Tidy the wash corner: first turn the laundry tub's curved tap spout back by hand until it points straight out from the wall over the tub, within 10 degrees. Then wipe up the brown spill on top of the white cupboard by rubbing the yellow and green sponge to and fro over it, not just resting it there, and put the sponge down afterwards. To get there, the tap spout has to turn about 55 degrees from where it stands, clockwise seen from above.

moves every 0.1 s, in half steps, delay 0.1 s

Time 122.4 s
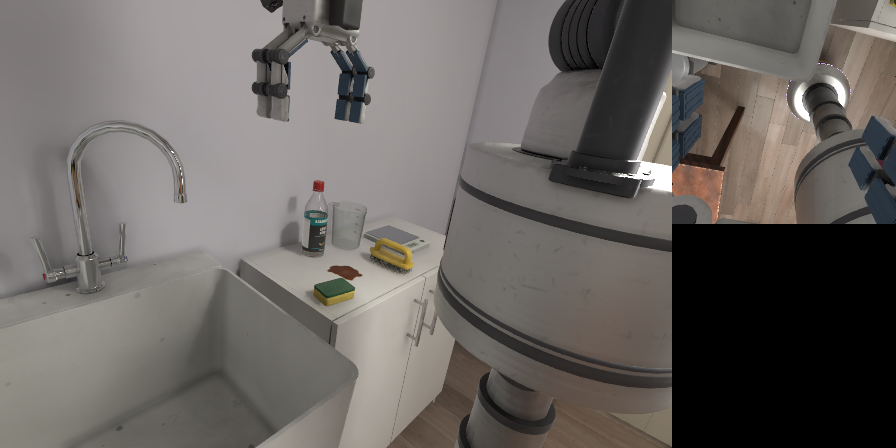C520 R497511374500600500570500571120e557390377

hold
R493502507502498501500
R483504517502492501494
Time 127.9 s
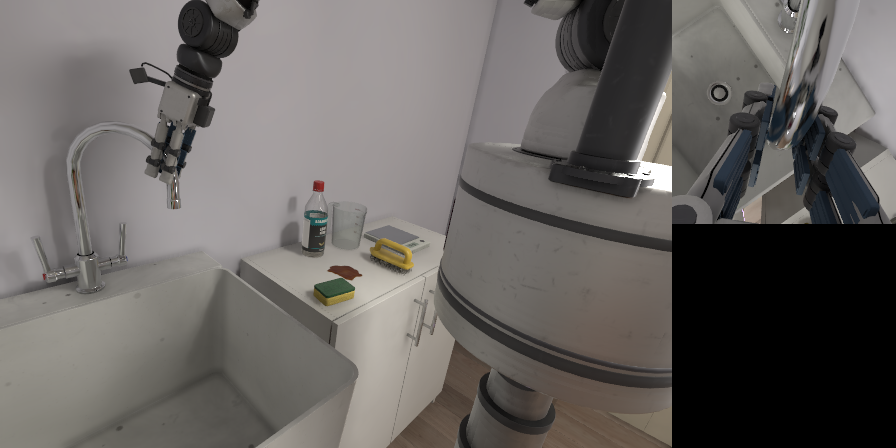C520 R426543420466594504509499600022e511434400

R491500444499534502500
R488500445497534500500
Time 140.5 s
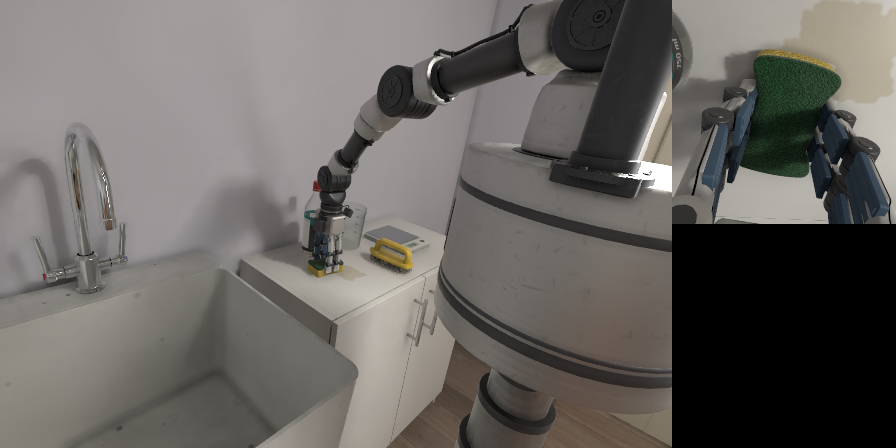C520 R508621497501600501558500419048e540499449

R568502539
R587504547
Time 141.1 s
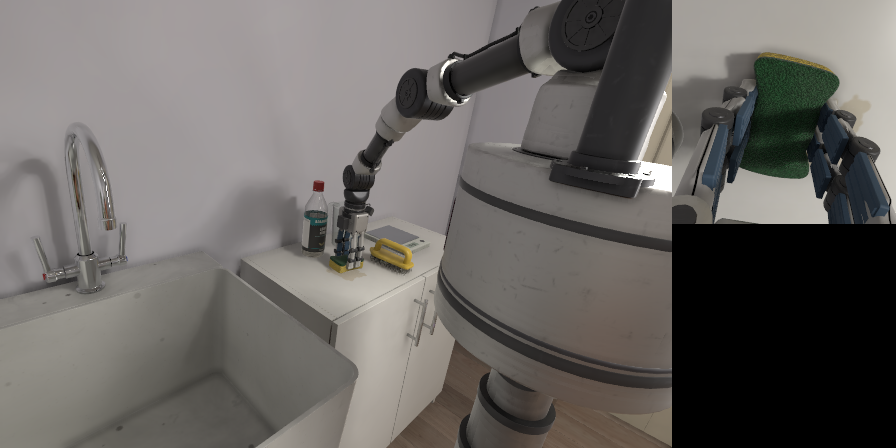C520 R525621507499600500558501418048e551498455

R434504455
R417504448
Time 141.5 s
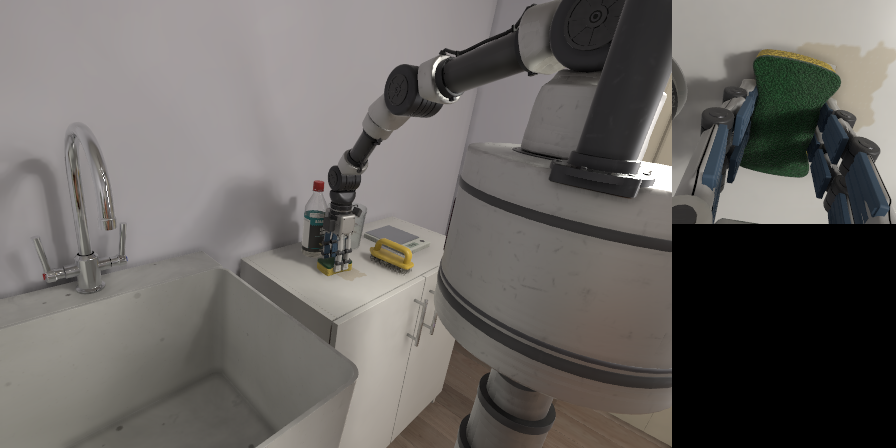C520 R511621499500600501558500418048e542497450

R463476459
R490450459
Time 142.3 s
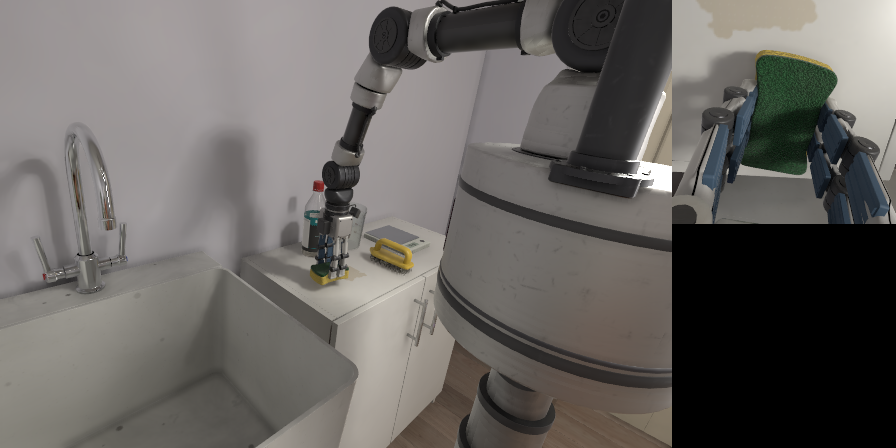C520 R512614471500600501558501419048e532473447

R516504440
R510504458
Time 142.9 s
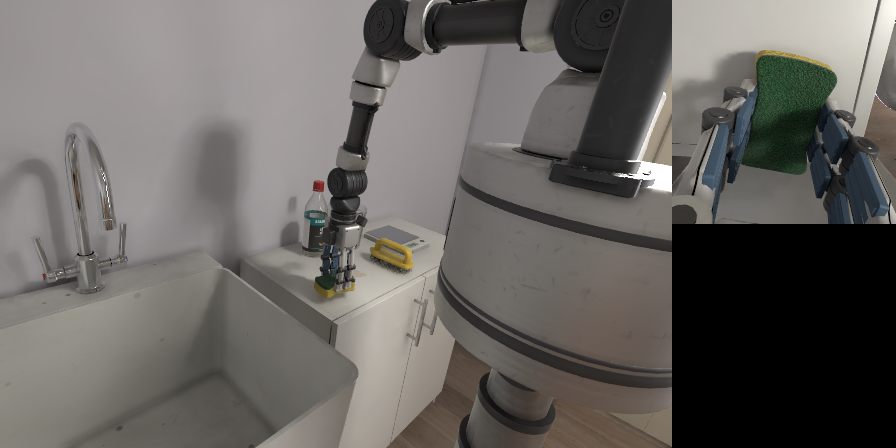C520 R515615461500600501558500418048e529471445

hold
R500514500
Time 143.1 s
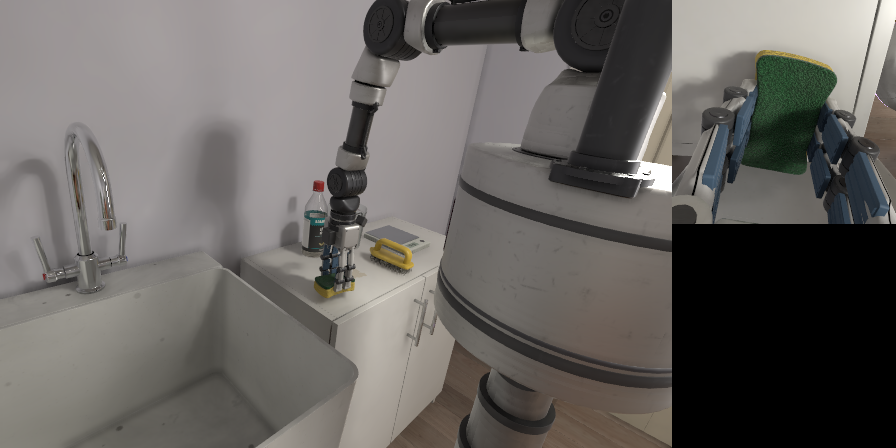C520 R515615461500600500558500419048e529471445

R500526500
R501532498
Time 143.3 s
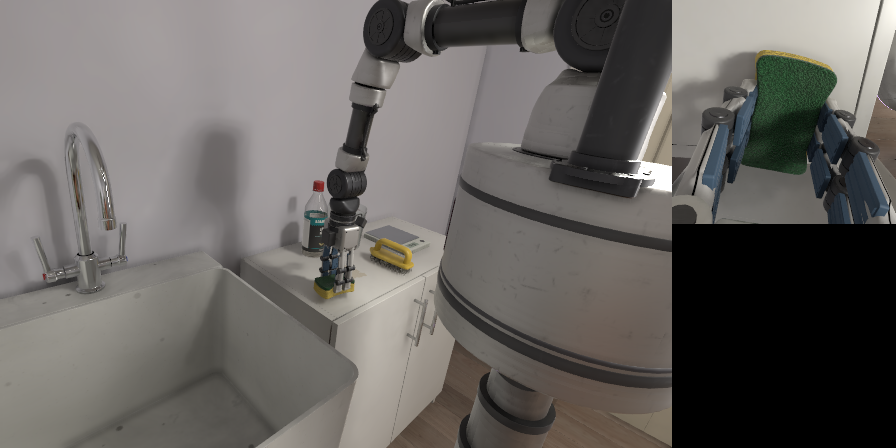C520 R515617461500600500558500419048e529474445

R500526500500500500528
R500516500
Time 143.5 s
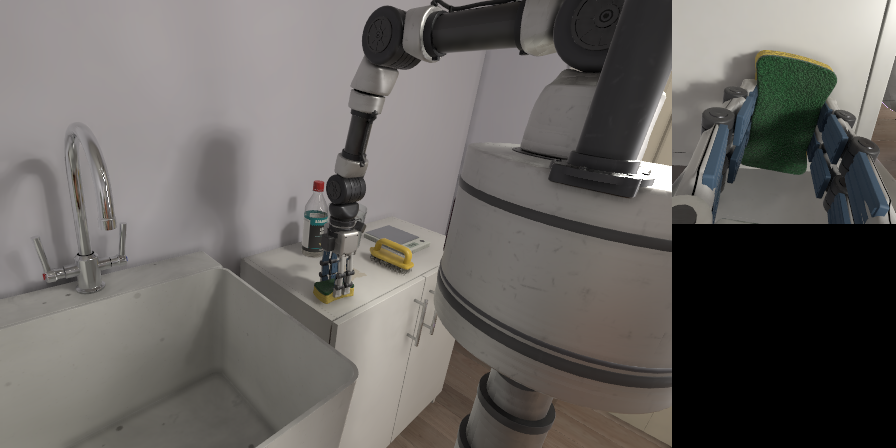C520 R515620461500600500558500419048e529477445

hold
hold
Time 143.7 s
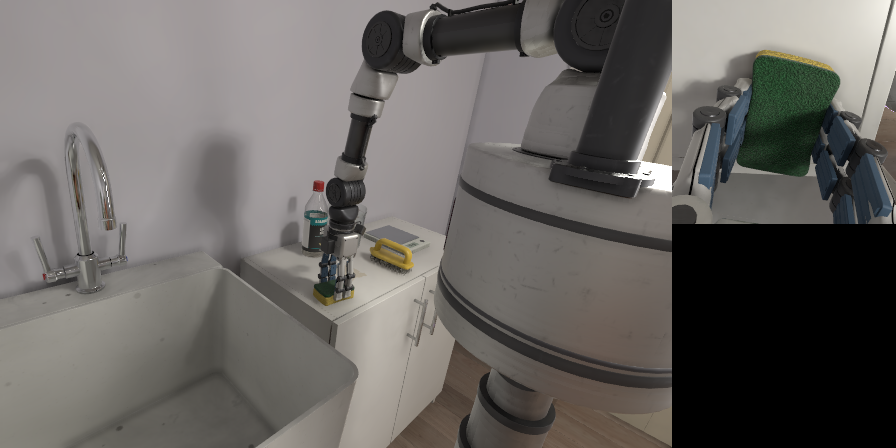C520 R515621461500600500558500419062e529477445

hold
hold
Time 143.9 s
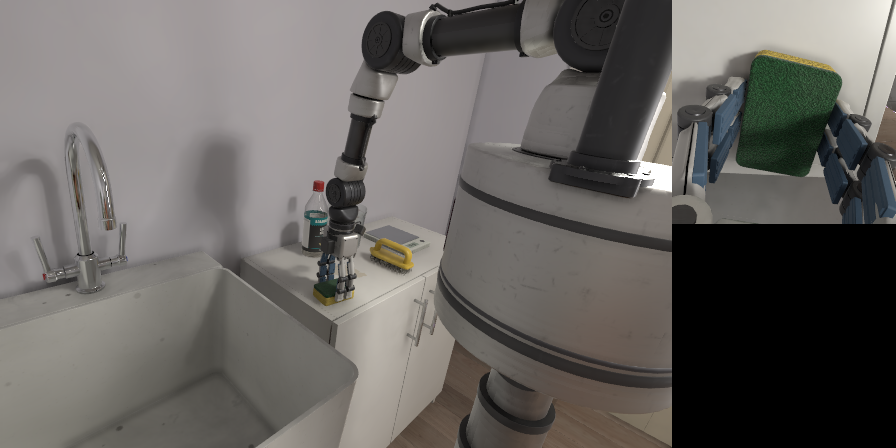C520 R515621461500600500558500419076e529477445

hold
hold
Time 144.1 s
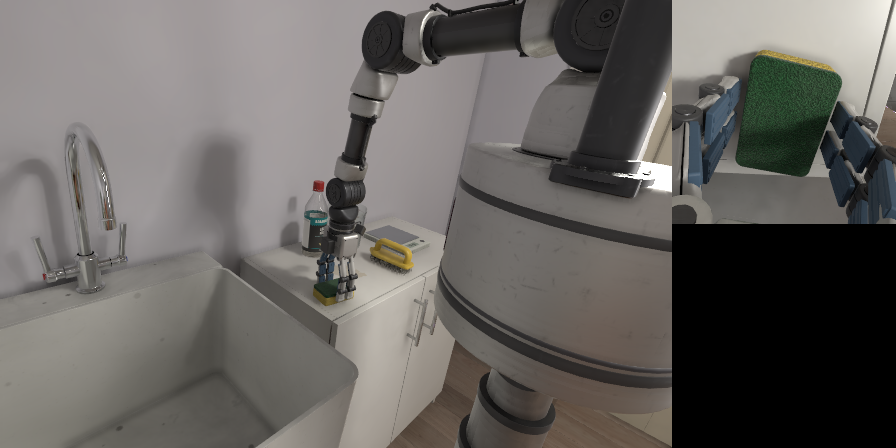C520 R515621461500600500558500419076e529477445

R500478500500500500505
R500452500500500500512
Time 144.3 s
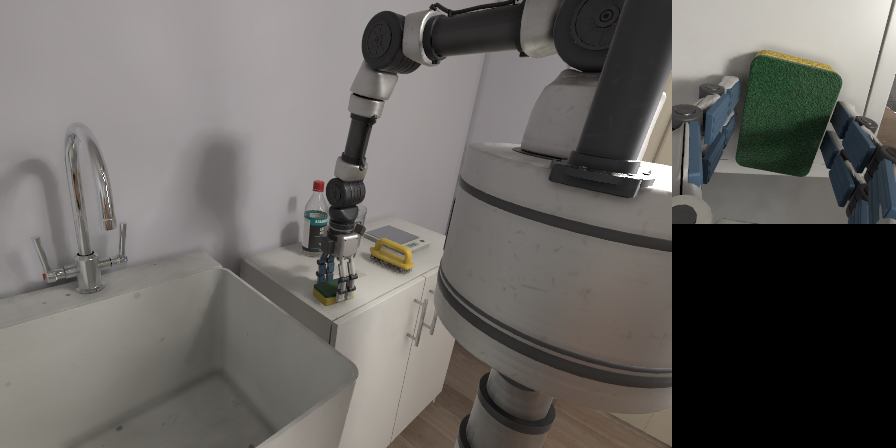C520 R515619461500600500558500419077e529476445

R500424500
R501412498500500500513
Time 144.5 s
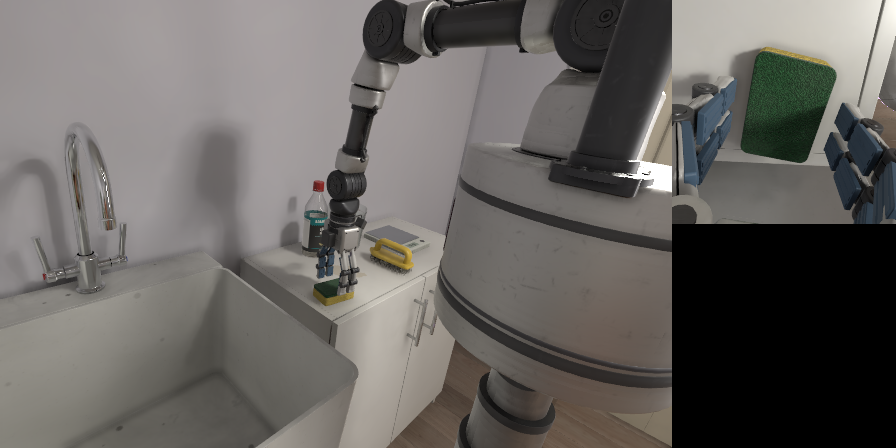C520 R515612461500600500558500419088e529469445

R500406500
R500408500498500499509
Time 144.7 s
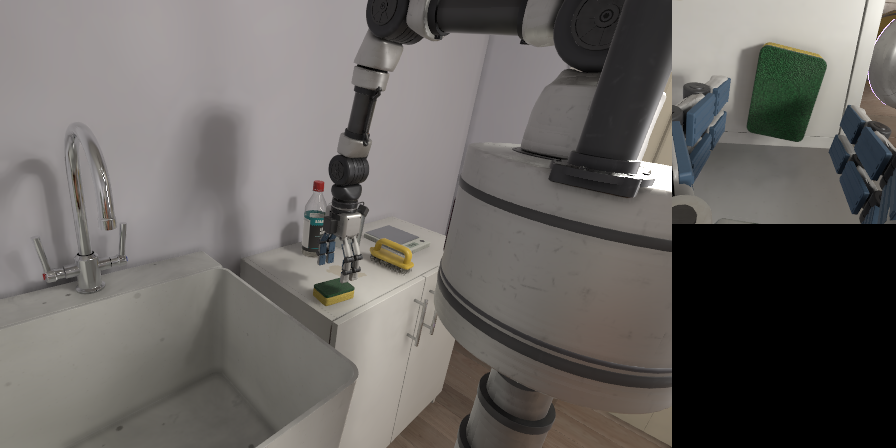C520 R515602461500600501558501419096e530459444

R500422500
R500440500
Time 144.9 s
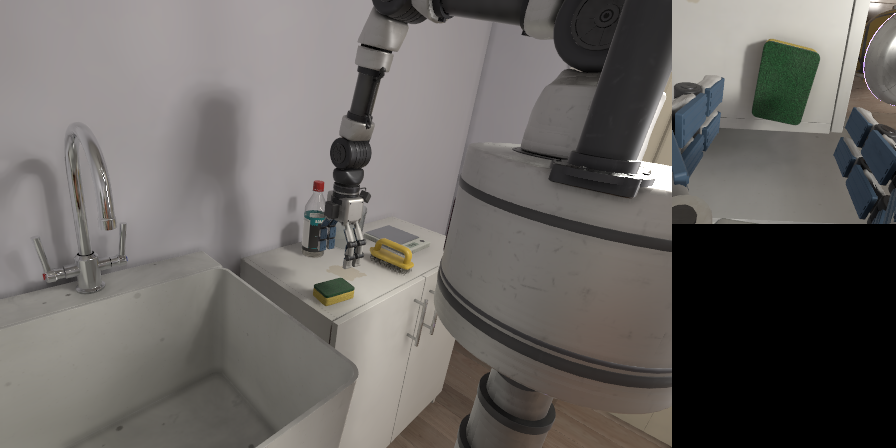C520 R515594461500600501558501419100e531451443

R502468501
hold
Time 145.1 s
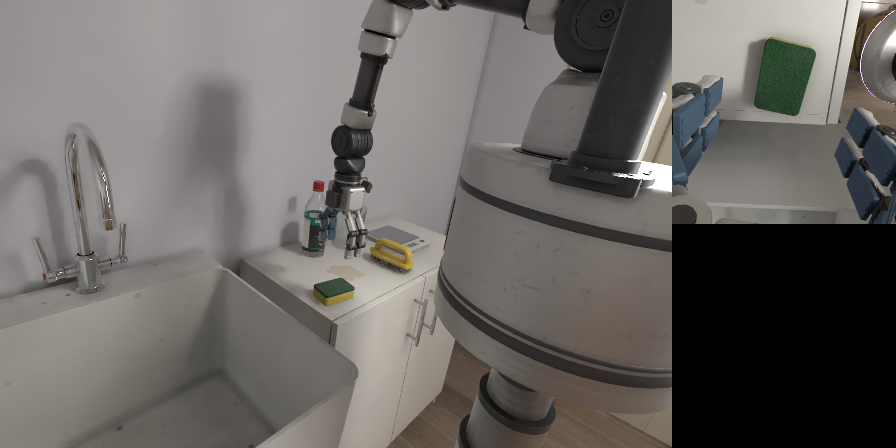C520 R515589461500600500558500419100e532447442

R500500500
hold
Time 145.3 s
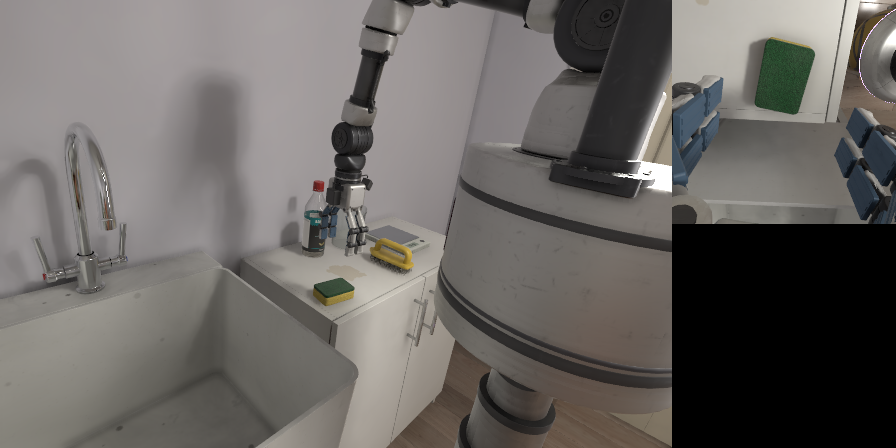C520 R515589461500600500558500419100e532447442

hold
hold
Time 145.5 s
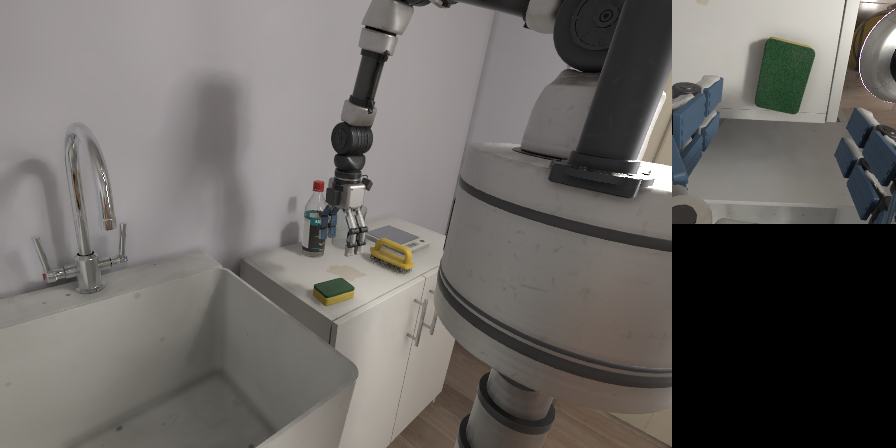C520 R515589461500600500558500419100e532447442

hold
hold
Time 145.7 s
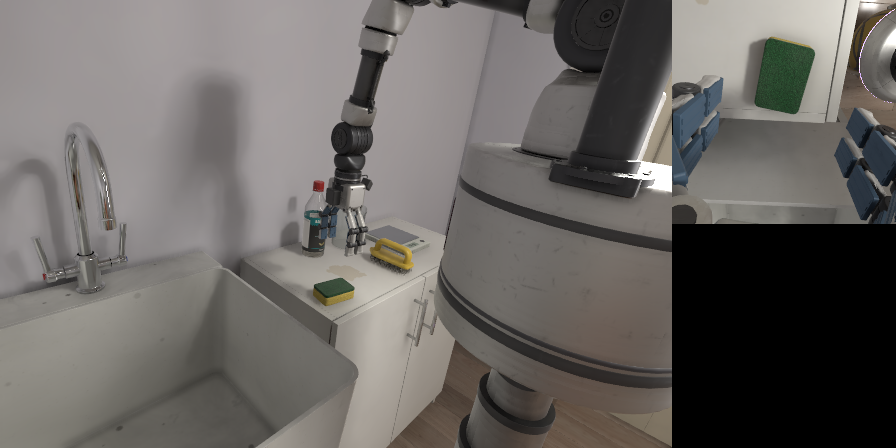C520 R515589461500600500558500419100e532447442

hold
hold
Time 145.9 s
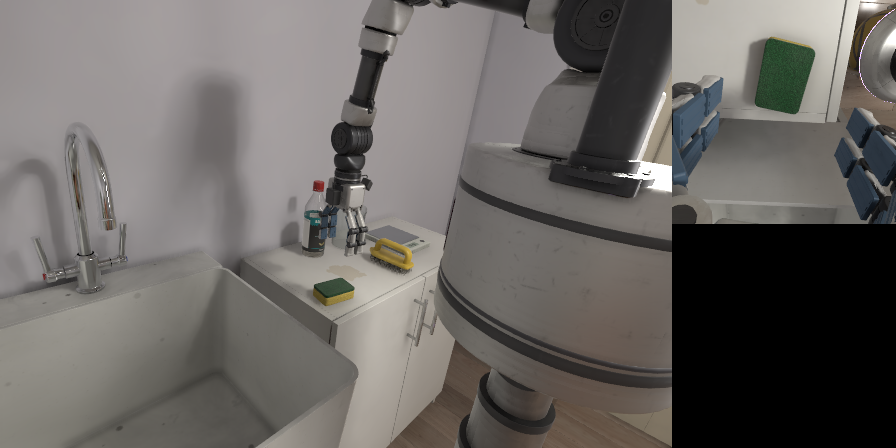C520 R515589461500600500558500419100e532447442

hold
hold
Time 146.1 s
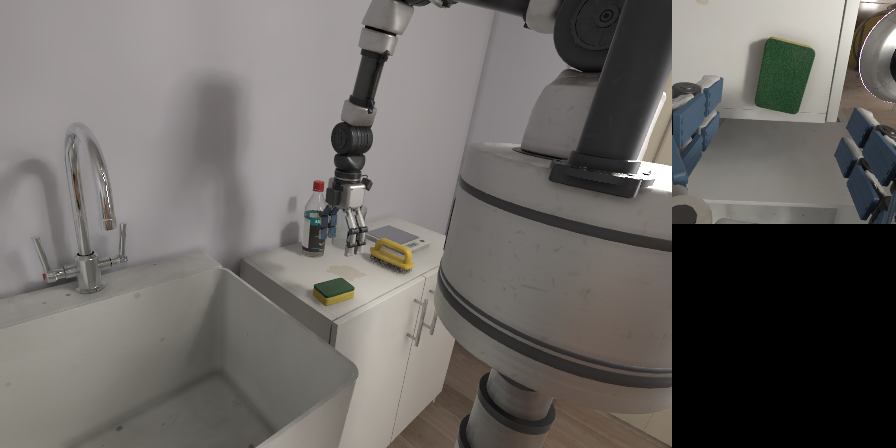C520 R515589461500600500558500419100e532447442

hold
hold
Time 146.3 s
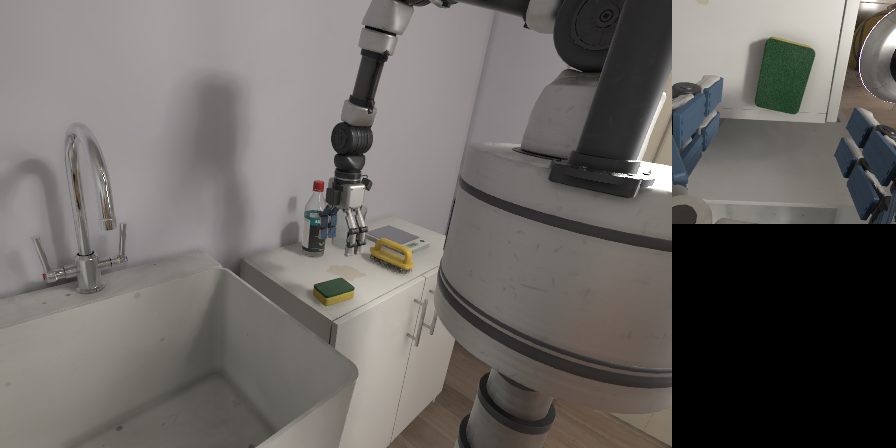C520 R515589461500600500558500419100e532447442

hold
hold
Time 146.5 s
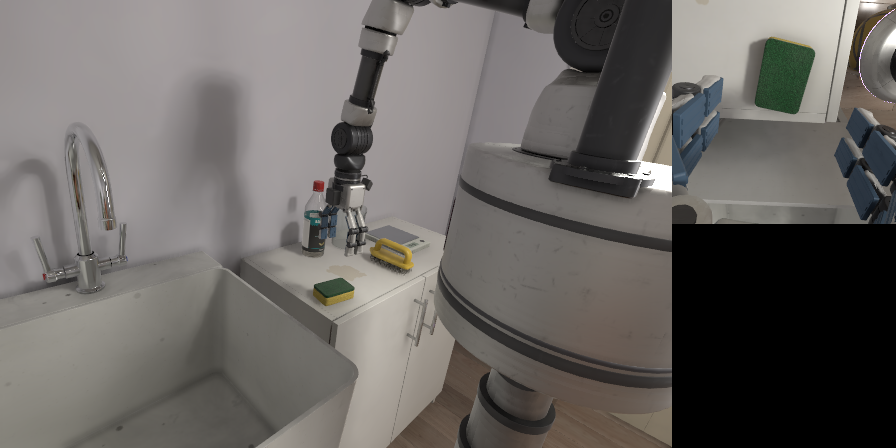C520 R515589461500600500558500419100e532447442

hold
hold
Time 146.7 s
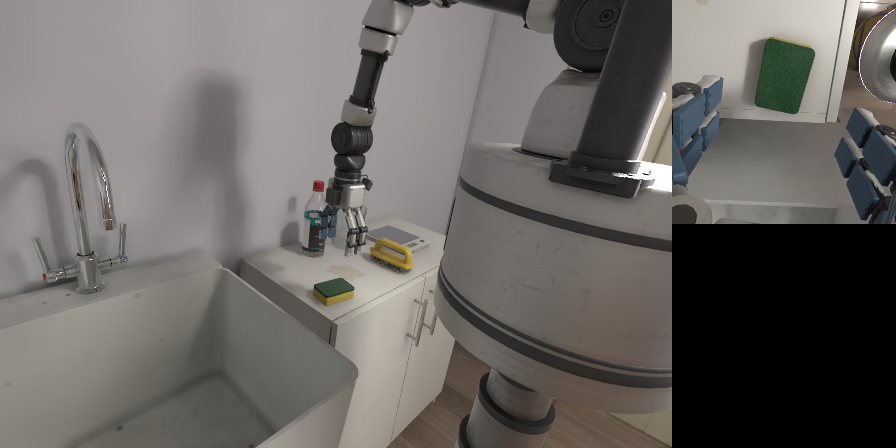C520 R515589461500600500558500419100e532447442

done
